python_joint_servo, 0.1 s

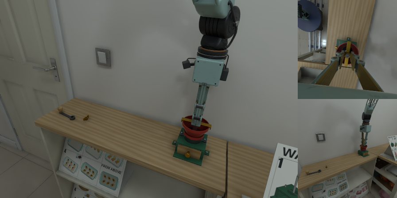R joints 25 38 97 0 45 -115, 756 -337 1020, 0 0 -100, 100 1 0, 27. Torso joints 144. Camera 176 -356 1395, 82 31 -49, 38 -92 5
arm.servo_j([0.435, 0.660, 1.693, 0.001, 0.786, -2.012])
arm.gripper.move(0.027)
torso.move(0.144)

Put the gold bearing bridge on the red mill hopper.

arm.servo_j([0.435, 0.661, 1.693, 0.001, 0.785, -2.013])
arm.gripper.move(0.048)
